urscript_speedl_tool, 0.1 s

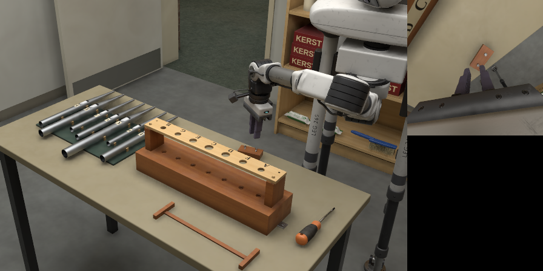R 181 831 1420, -3 100 1, -38 -2 93, 22. Base. Camera 933, 1 51 86, 100 -1 0

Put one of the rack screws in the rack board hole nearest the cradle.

speedl(in_tool([-0.023, 0.009, 0.098, 0.00, 0.00, 0.00]), a=5)
rq_move(205)
set_base([0.000, 0.000, 0.00])
